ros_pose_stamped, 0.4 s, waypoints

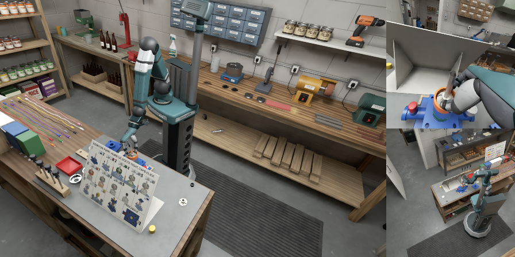R 457 224 161, 6 47 -88, 99 -12 0, 15, tips 15 26 124, 15 66 126, 7 45 63. Base. Camera 857 1003 1008, -60 -52 -61, -70 70 9
pose: {position: {x: 0.4568, y: 0.2237, z: 0.1614}, orientation: {x: -0.724, y: -0.646, z: -0.182, w: 0.159}}
gripper: {position: 0.0151}
thumb: {thumb_x: 0.0148, thumb_y: 0.0256, thumb_z: 0.1244}
index: {index_x: 0.0148, index_y: 0.0661, index_z: 0.1261}
middle: {middle_x: 0.0068, middle_y: 0.0453, middle_z: 0.0627}
base: {forward: 0.0000, left: 0.0000, turn_left: 0.000}

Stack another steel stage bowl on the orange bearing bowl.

pose: {position: {x: 0.4568, y: 0.2238, z: 0.1725}, orientation: {x: -0.724, y: -0.646, z: -0.182, w: 0.159}}
gripper: {position: 0.0144}
thumb: {thumb_x: 0.0148, thumb_y: 0.0271, thumb_z: 0.1244}
index: {index_x: 0.0148, index_y: 0.0672, index_z: 0.1251}
middle: {middle_x: 0.0058, middle_y: 0.0456, middle_z: 0.0692}
